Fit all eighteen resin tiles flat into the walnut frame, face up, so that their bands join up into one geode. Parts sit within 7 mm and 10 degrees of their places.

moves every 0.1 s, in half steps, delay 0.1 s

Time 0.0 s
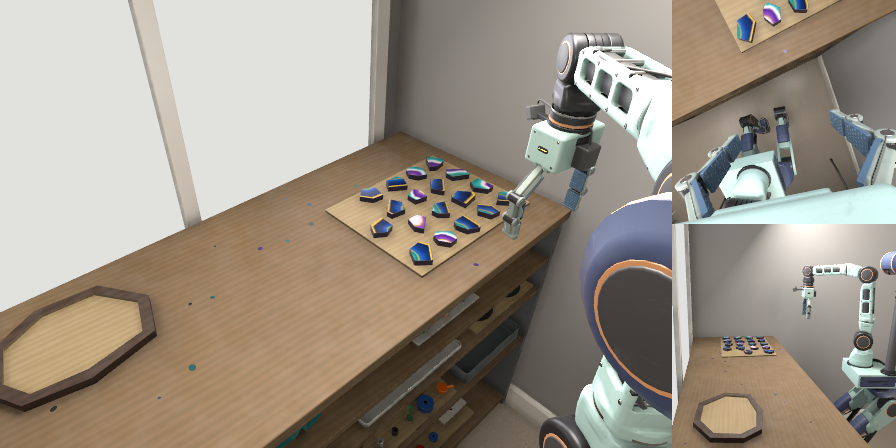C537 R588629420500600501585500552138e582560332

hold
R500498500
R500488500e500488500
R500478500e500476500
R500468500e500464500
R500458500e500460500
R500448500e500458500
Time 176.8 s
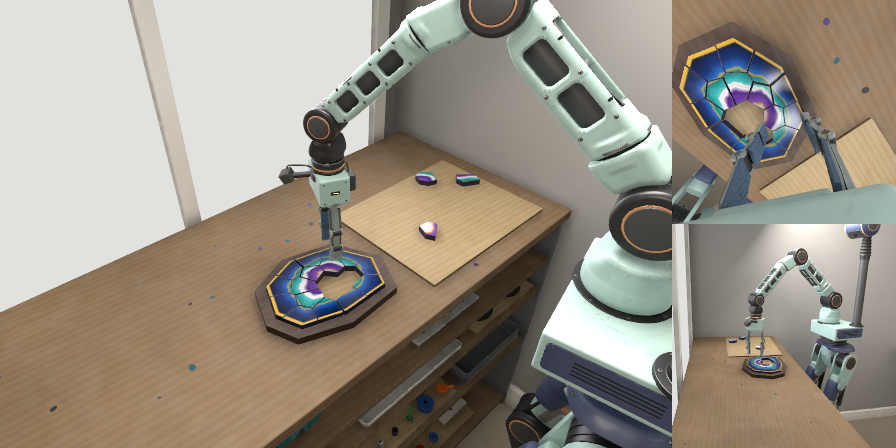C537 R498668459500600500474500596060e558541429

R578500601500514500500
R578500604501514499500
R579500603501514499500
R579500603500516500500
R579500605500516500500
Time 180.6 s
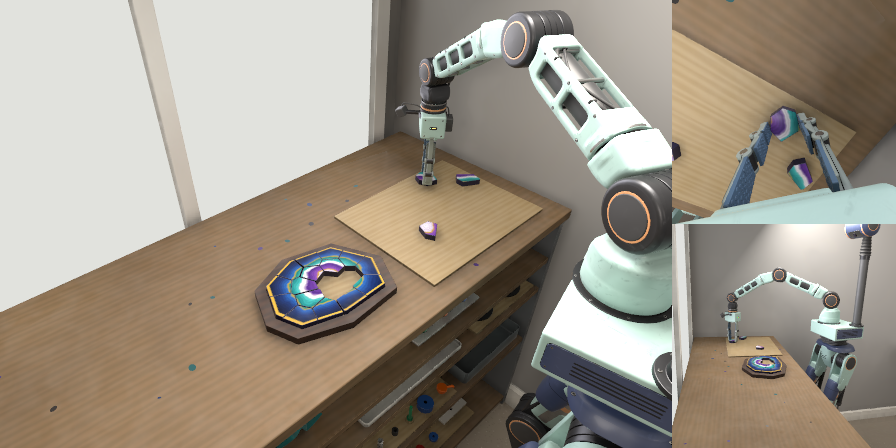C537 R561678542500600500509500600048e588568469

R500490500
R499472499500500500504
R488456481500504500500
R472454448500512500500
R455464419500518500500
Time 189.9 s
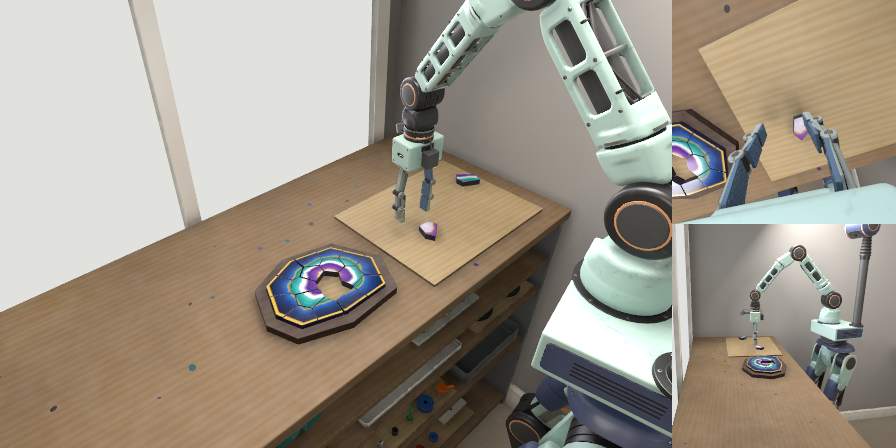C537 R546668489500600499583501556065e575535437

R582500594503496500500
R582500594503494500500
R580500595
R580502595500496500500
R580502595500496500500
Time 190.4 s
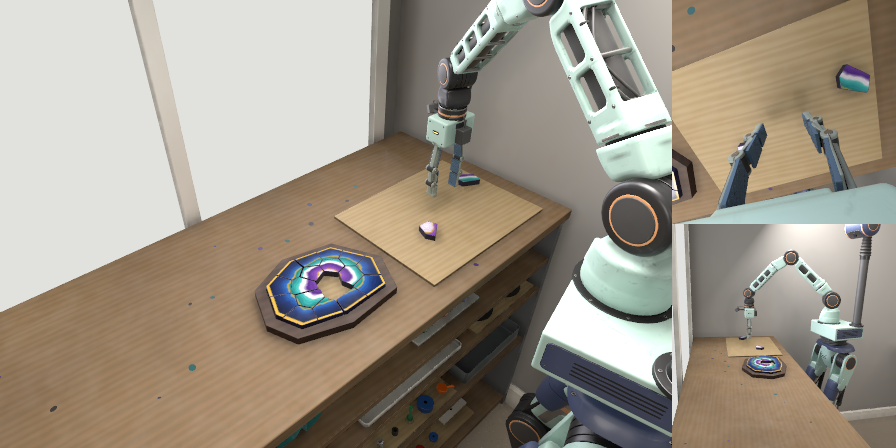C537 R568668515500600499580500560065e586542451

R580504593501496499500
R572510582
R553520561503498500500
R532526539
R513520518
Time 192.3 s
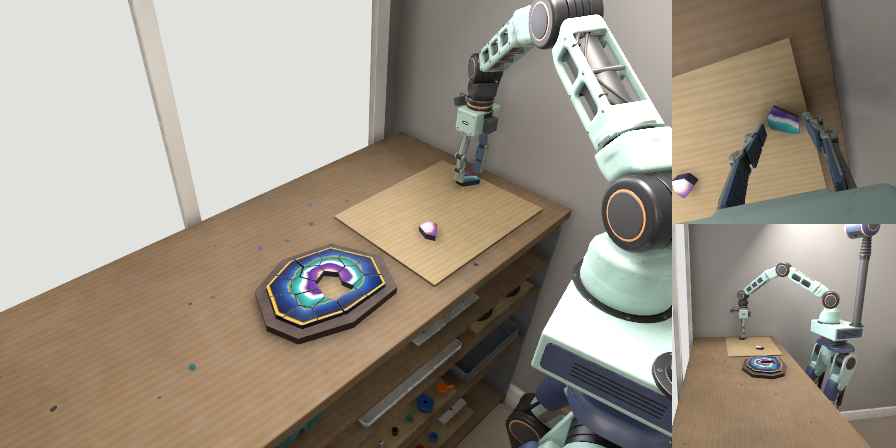C537 R589676540500600499578500563065e597559467

R500510500
hold
hold
hold
R500500500500502500484
hold
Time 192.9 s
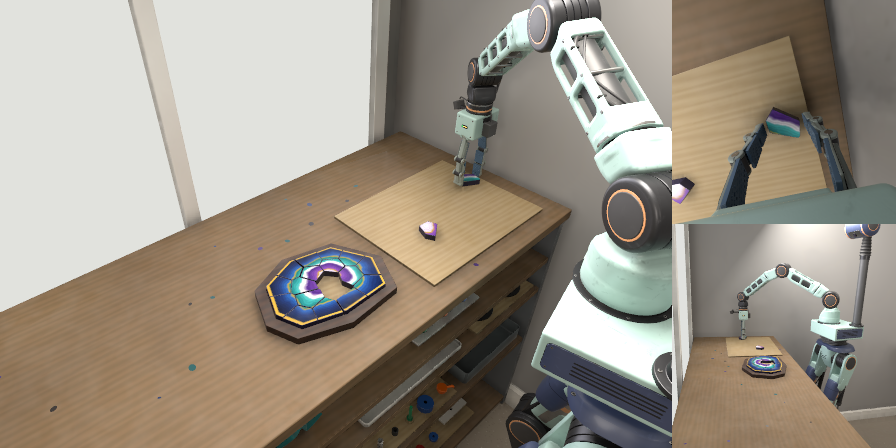C537 R589679540500600499578500563065e597561467

R500500500500500500500
hold
R500500500500500500493
hold
R500488500
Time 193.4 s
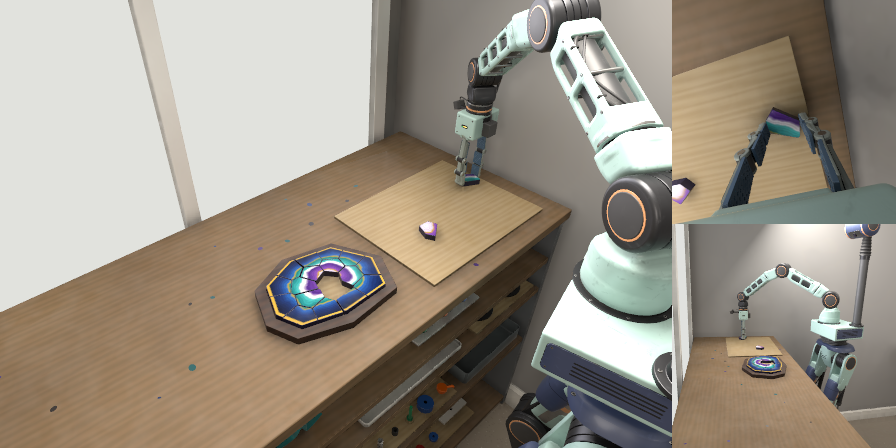C537 R589679540500600499578500562053e597561467

R499468499
R485456481500498500500
R459456450500494500500
R436466425500490500500
R424482409499488499500
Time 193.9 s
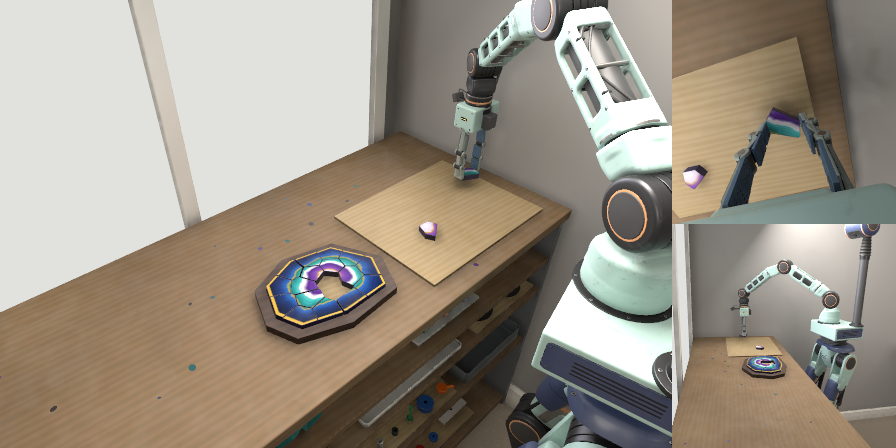C537 R585671535500600500577500564053e595553462

R421496403499488499500
R418498403499488499500
R418498403497486500500
R420500402497484500500
R421500403499484501500
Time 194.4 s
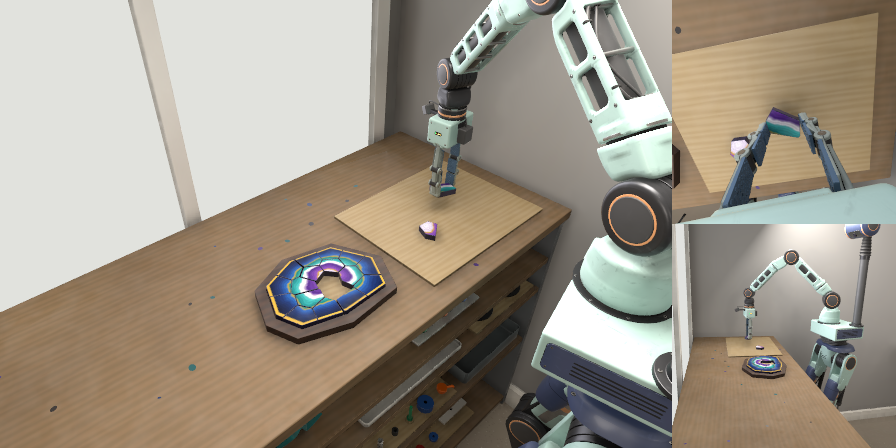C537 R564668510501600500569499573053e585540448

R421500403499484501500
R418500403500484500500
R418500403500484500500
R420500405497484500500
R420500405497484500500
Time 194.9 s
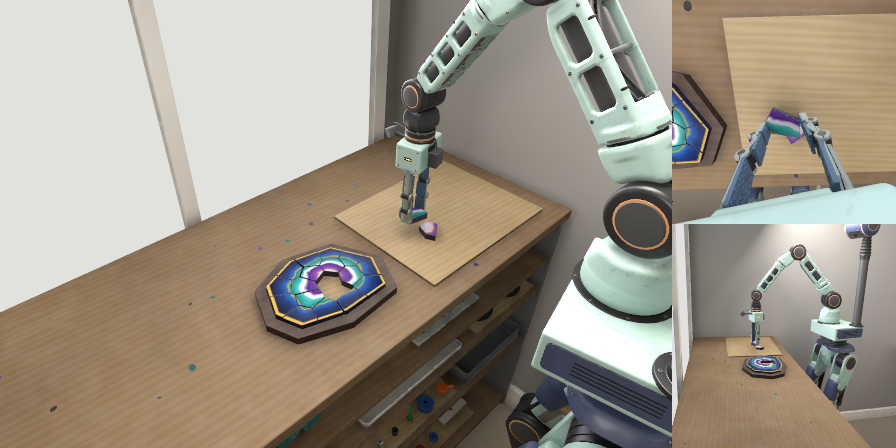C537 R542669483500600500557499582053e576533435

R420500405500486500500
R421500403500486500500
R421498403499486501500
R420500405499486501500
R420500405499488501500
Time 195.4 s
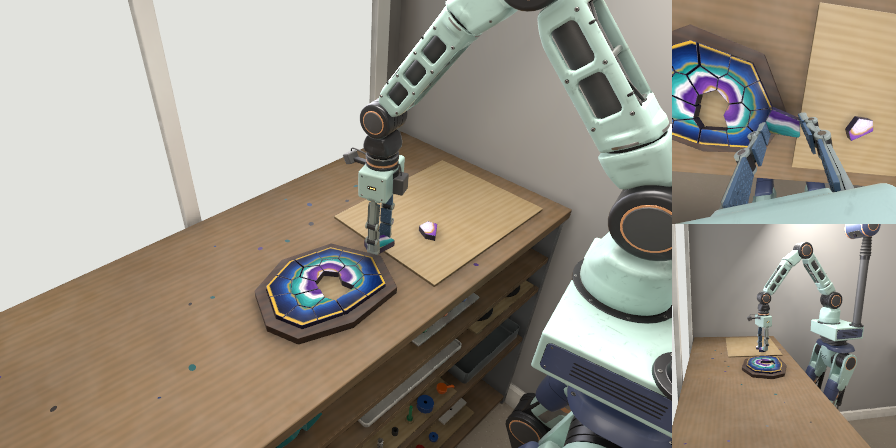C537 R520669457501600500545500589053e566532423

R421502406500488500500
R431508418500490500500
R449514441
R468516464499498501500
R485514483
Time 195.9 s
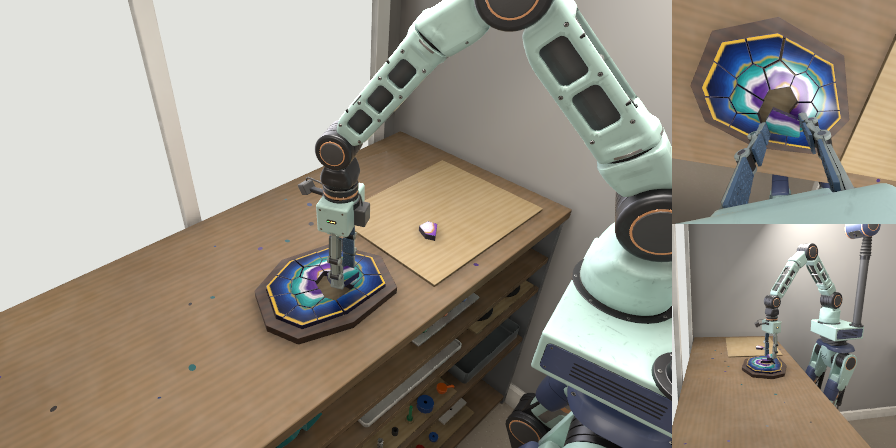C537 R501670434501600500537499593053e556535413

R497508494
R500504500
hold
hold
hold
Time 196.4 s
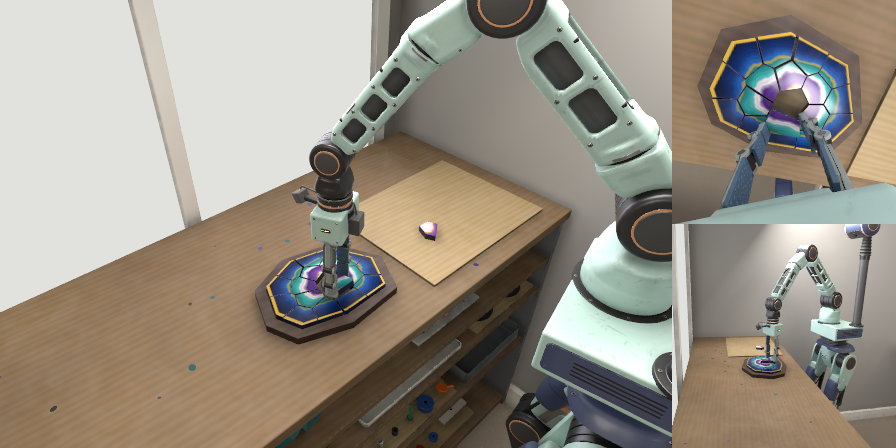C537 R500672432500600500536500593053e554537412

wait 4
R499502501500502500500
R499506501
R499508501
R499510501
R500510500
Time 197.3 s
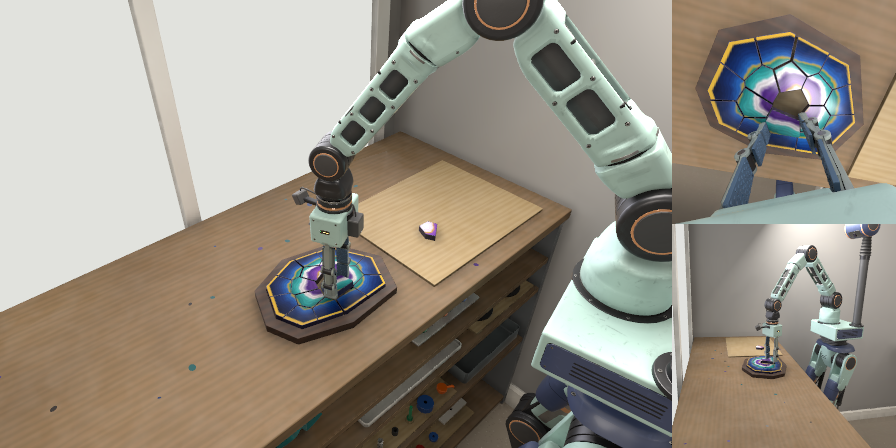C537 R499674432500600500537500593053e554537413

R501510499
R500508497
R500506497
hold
hold
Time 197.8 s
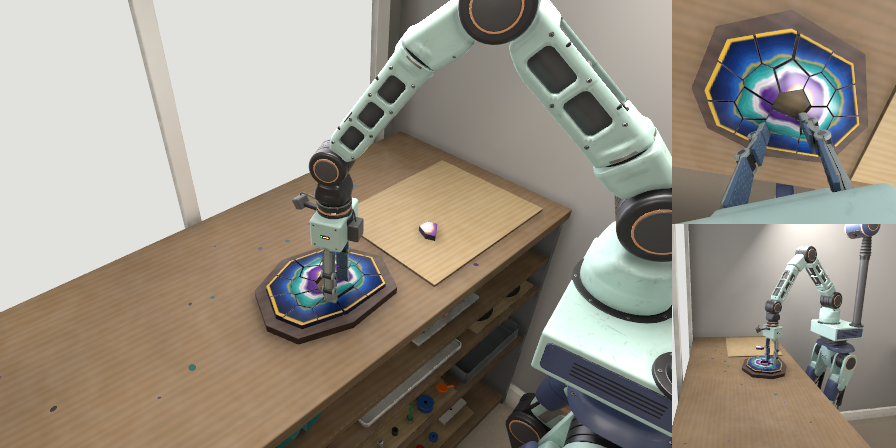C537 R499676432500600500537500593053e552538413

hold
R500500500500500500510
R500500500500500500509
hold
hold
R503490503
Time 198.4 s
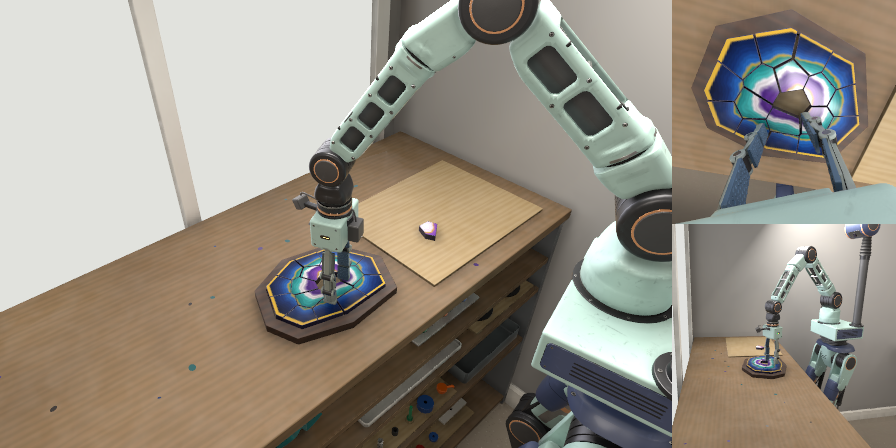C537 R499676432500600500537500593062e552539413

R507472507
R526462525
R557470551500502500500
R581482574500504500500
R593492585499506499500
